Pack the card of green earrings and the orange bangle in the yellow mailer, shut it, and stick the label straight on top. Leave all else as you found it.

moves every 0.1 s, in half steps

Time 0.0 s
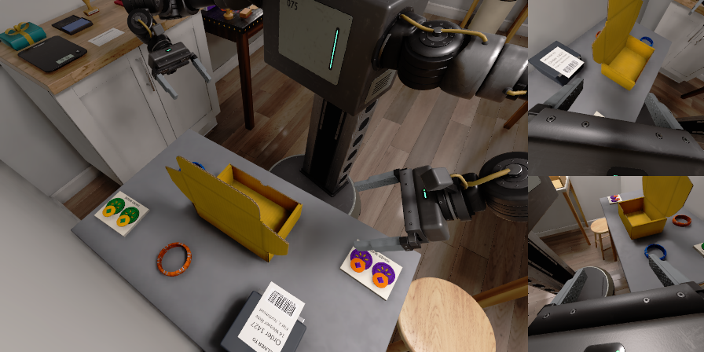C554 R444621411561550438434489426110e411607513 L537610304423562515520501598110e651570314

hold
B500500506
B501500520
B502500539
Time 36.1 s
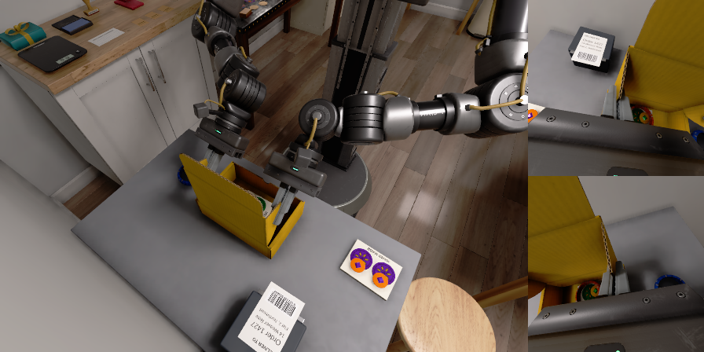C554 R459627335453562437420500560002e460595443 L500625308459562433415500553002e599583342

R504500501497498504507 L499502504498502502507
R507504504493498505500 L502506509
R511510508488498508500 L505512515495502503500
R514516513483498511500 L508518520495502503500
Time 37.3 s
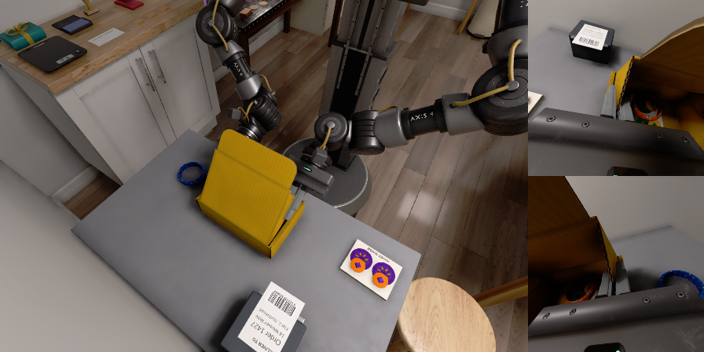C554 R464637343444524421419501558003e463594440 L506637316451547427417498555003e597575337

R498516502 L503514496
R496510499
R496508499500498500500
hold
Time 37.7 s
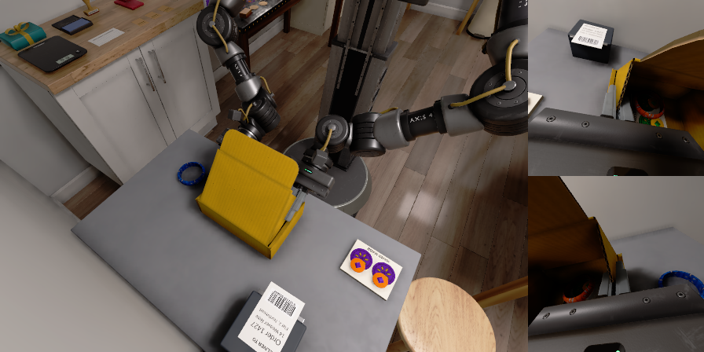C554 R464638343445522419417499556003e463595441 L506638316450547427418500557003e597575337

hold
R498506498502500498500
hold
hold
L498502498500498498525
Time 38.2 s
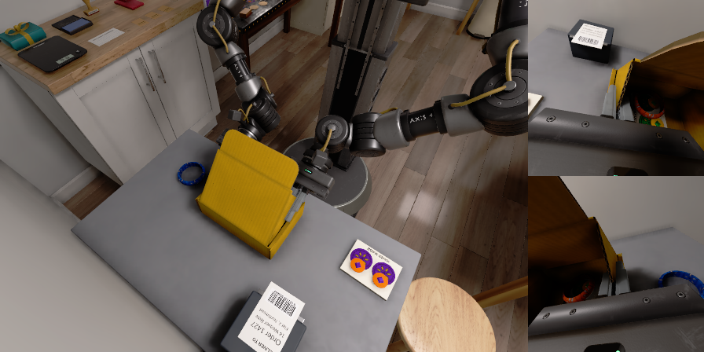C554 R464638343445522419417499556003e463595441 L506638316450547427418500557003e597575337

hold
hold
hold
hold
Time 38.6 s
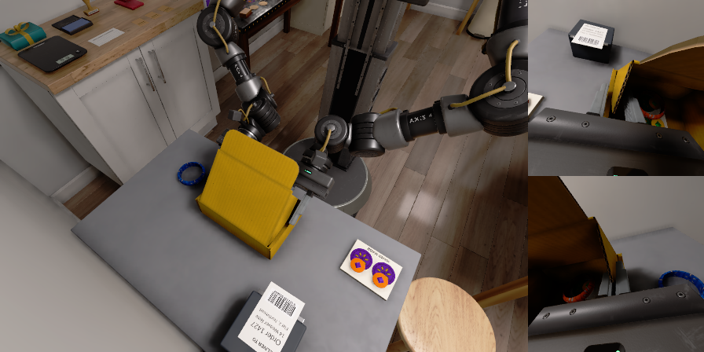C554 R464638343445522419417499556003e463595441 L506638316450547427417501556028e597575337

hold
L501502504
L512502521
L525502538502502500500
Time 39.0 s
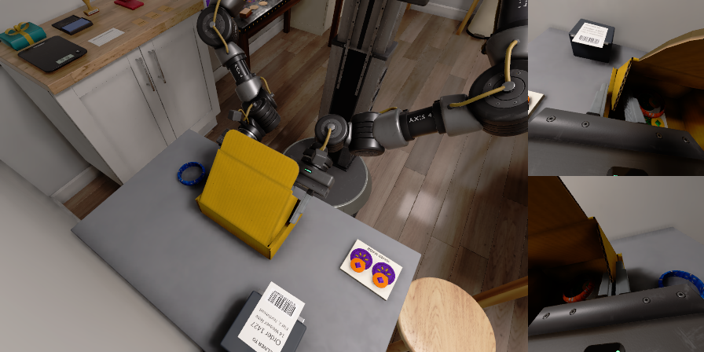C554 R464638343445522419417499556003e463595441 L507639317451547427417501556028e596575337

L542494552507502504500
L555484552513504505500
L551474531523506507500
L542462503532510511530
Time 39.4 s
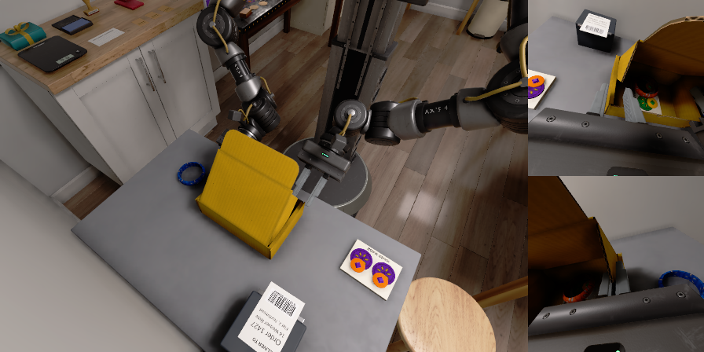C554 R464638343445522419417499556003e463595441 L516636327447552433419493558028e604570334

L539454488538510514500
L540448484539508516500
L528448483536498514500
L512446480534486511500
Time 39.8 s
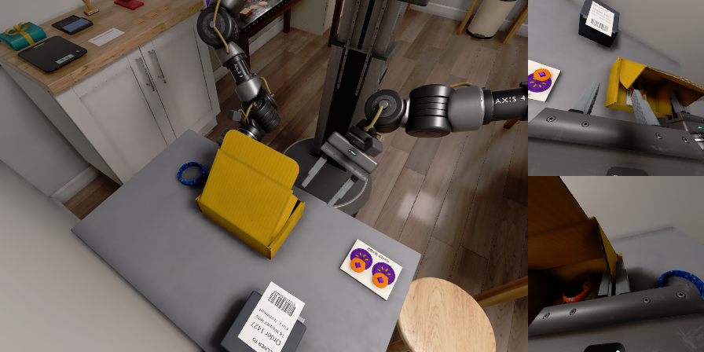C554 R464638343445522419417499556003e463595441 L523627324440561448423473558058e627566332

L497446475531476508500e488456479
L487446473531472508500e466456477
L479448473529470508500e447460479
L474450476529468508500e439462481
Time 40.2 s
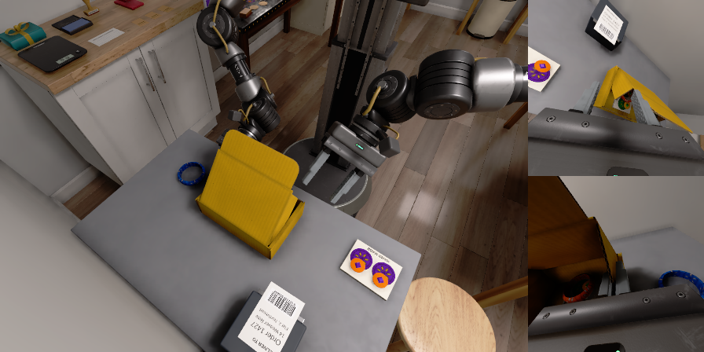C554 R464639343445522419417499556003e463595441 L522615319444568453417456535058e622558328

L467454481527468508500
L460458488527468508500
L454464495527470508500
L451466498529470508500
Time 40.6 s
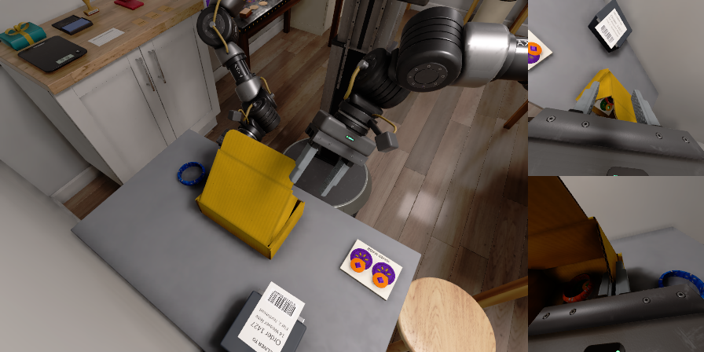C554 R464639343445522419417499556003e463595441 L514606317450574455416447508058e608552326

L448470504529470508500
L445476511529470508500e422462502
L443480517527470508500e424450503
L445484521527468508500e427446505
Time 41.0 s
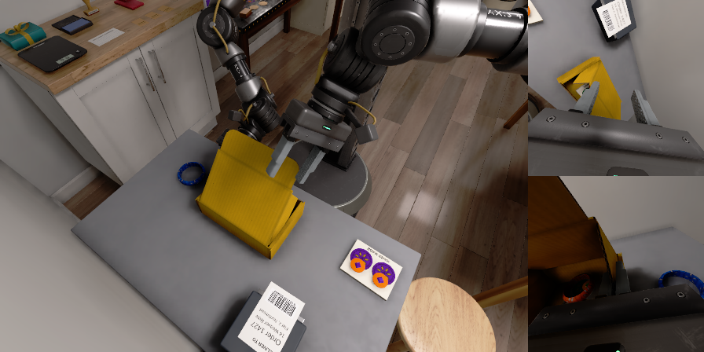C554 R464639343445522419417499556003e463595441 L505601319454579460419444483058e593545327

L444490525527468510500e430458512
L445494529527470510500e436466515
L448500534527472508500e439480518
L451504539527470508500e443484519
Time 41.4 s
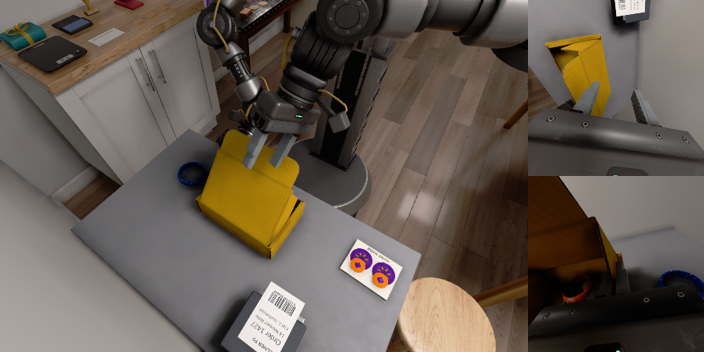C554 R464639343445522419417499556003e463595441 L493599325457584466431446453058e580537330

L462518547527472508500e456494517
L475530552523476509500e470510514
L498550551513486505500e490532508
L517570538506494501500e505550505
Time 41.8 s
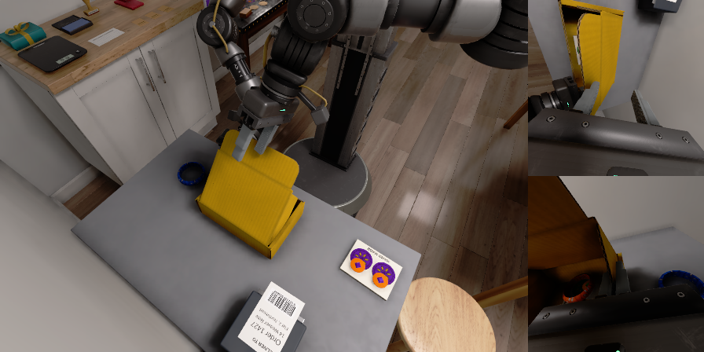C554 R464639343445522419417499556003e463595441 L488605335459587472442451434058e573539333

L513582517e511556504
L499588494500500500500e508564510
R498496498 L488580477
L486562477
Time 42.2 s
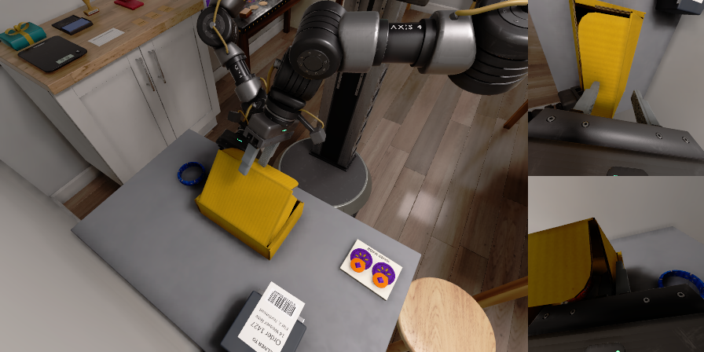C554 R464639343445522419417499556003e463595441 L488620336459587473443452433058e574550335

L493540486498500500494
L497516493
hold
L501500496498502502494
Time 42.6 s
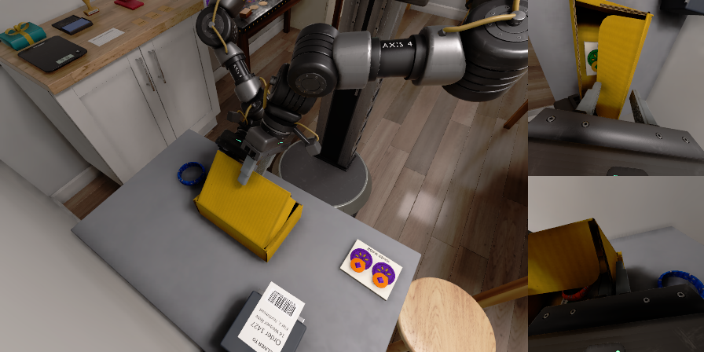C554 R463639343444523420418499557003e463595441 L487625335459587473443453433052e574553336

hold
L499500496500500502494
hold
L498500498498500500494
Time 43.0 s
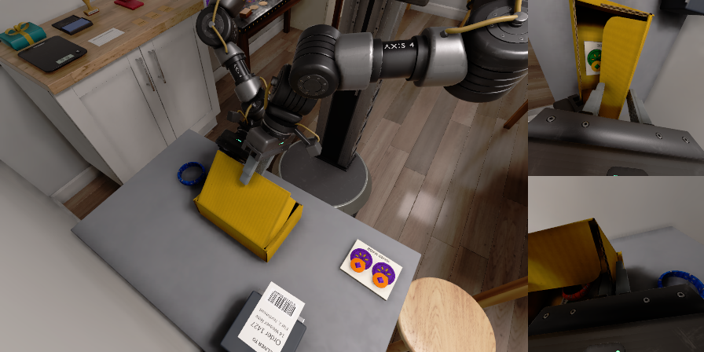C554 R463639343444523420418499557003e463595441 L487625335459587473443452433041e574553335

hold
L500500500498502500496
hold
hold
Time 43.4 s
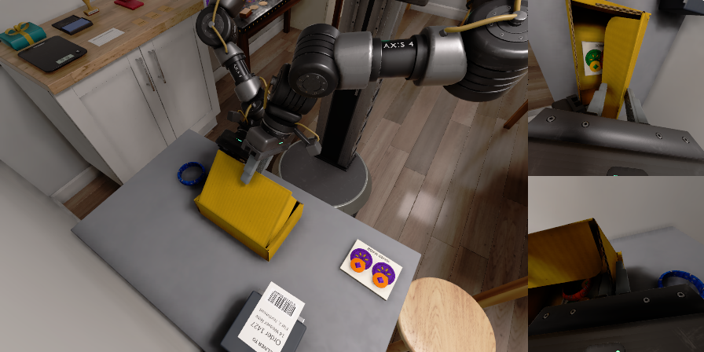C554 R464639343445523420417499556003e463595441 L487625334459587472443452434032e574553335

hold
hold
R502500500498498500525 L500502500500500500503
hold
hold
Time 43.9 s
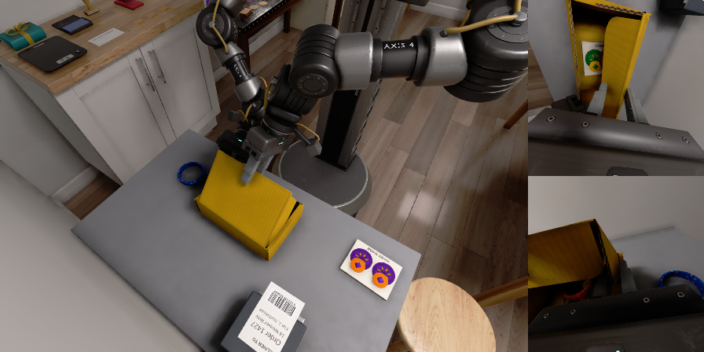C554 R464639343445523419417499556022e463595441 L487625334459587472443452433036e574553335

hold
hold
hold
R504500509
R515502526
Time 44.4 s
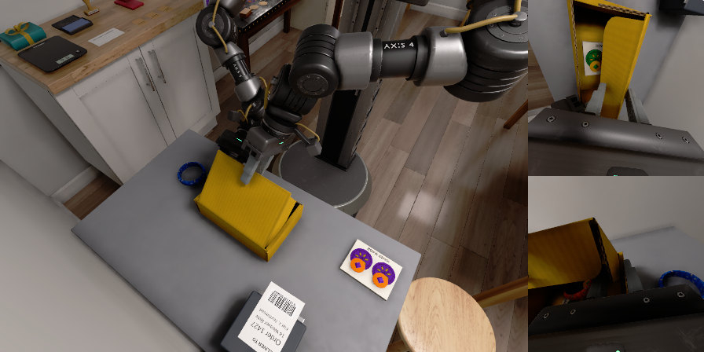C554 R464639343446522419417499556028e463595441 L487625334459587473443452433036e574553335

R529500549502498498500
R535494567505494497500
R525488568509486496500e457498540
R503480556513478495500e422476553
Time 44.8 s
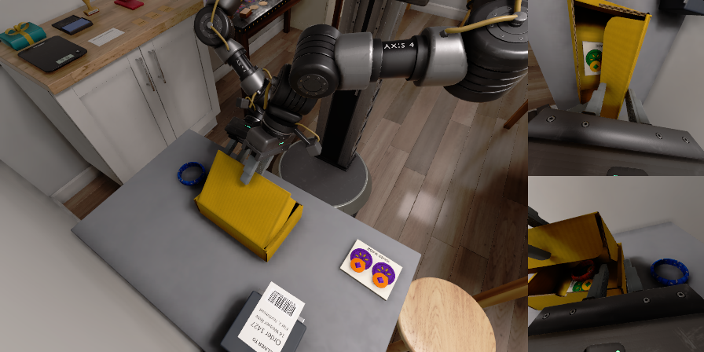C554 R470638353449525418415500553028e459596446 L487625334459587473443452433036e574553335

R483470541516470493472 L500502502498502502500
R477464532516466491500 L501508504493502505500
R479458520513464495500 L506516509488500508500
R484448507509462498500 L509524514486500509500
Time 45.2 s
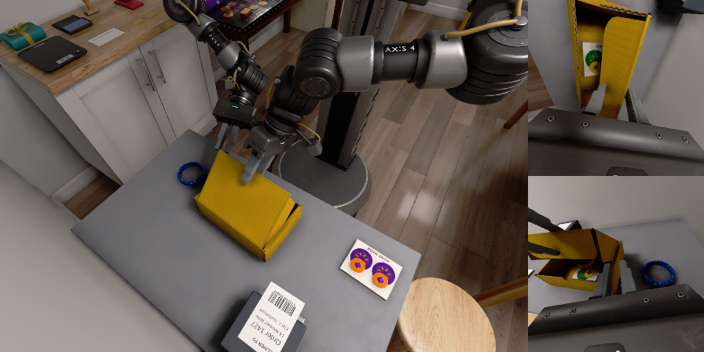C554 R467631362470537412405499532008e438583458 L488626335456584469444447436036e576555335

R491440486502460498500 L511528515483500511500
R495434466500460502500 L513530517485500511500
R498434451499460504500 L511532515486500509500
R502438441501460504500 L510532512488500508500
